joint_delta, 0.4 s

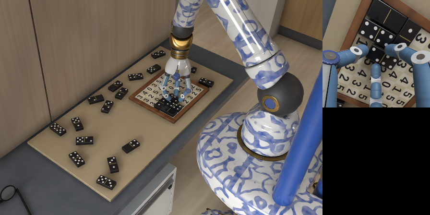R joints 3 43 -22 112 35 44 -49, 431 -103 43, -12 20 -97, 99 0 -12, 31, tips 0 -23 146, 20 12 147, -22 12 147. Torso joints 527. Base. Camera -147 835 995, 41 -61 -68, -80 -60 5

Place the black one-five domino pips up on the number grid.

R455465488504492514565511t500494500i505502500m496503500
